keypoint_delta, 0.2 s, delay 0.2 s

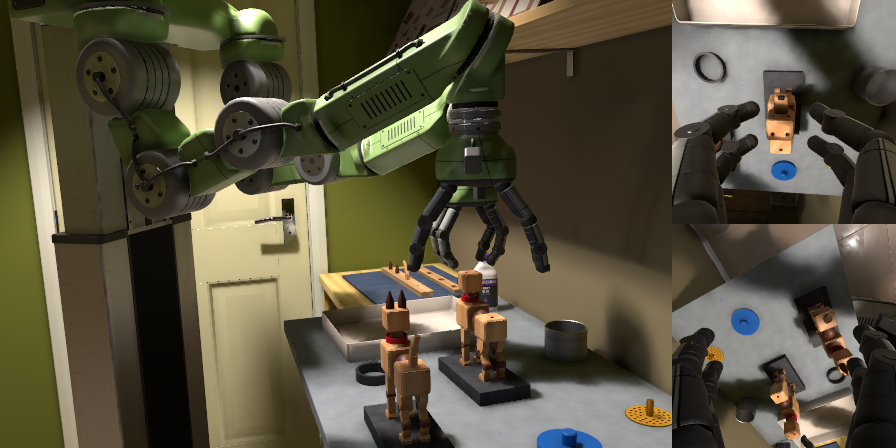R 162 165 730, 0 100 0, -97 0 22, 126, tips 18 -74 147, 18 74 147, -18 74 147, -18 -74 147. L 214 231 1033, -1 100 -2, 97 2 24, 46, tips 18 31 146, 18 -31 147, -18 -35 147, -18 33 146. Base. Camera 436, -1 16 99, 100 5 0

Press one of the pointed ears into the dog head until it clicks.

R500500500 L515482571504500501495500499t500500500i500499500m500503500r500500500 B500500500
